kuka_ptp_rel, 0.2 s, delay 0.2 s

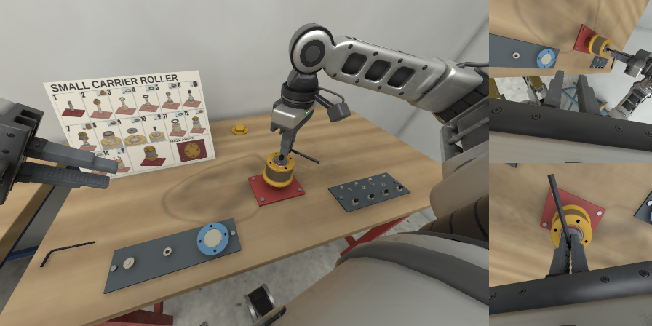R joints 93 69 -78 124 99 -102 -150, 349 -273 160, 0 0 -100, -42 91 0, 5. L joints 100 60 -82 123 124 -61 -120, 352 78 240, 0 -71 -71, 0 -71 71, 22. Torso joints 364. Base. Camera 112 -37 420, 64 -32 -70, -45 -89 0

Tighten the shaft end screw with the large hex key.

R: PTP_REL {A1 -0.14, A2 -0.39, A3 0.12, A4 -0.38, A5 0.28, A6 -0.08, A7 12.97}
R: GRIP(0.0)
